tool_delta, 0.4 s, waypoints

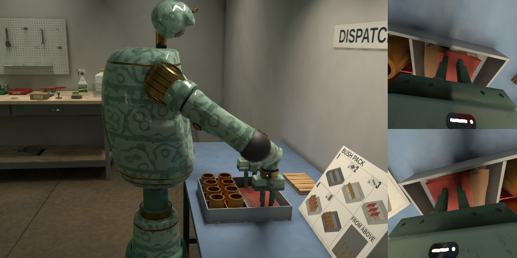R 284 599 1197, 0 100 1, -99 0 -10, 22. L 250 598 1392, -1 100 -1, 99 1 11, 22. Base. Camera 634, 0 24 97, 100 -1 0

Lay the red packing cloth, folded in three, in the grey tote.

R499500463500500500507 L500500463500500500507 B500500500
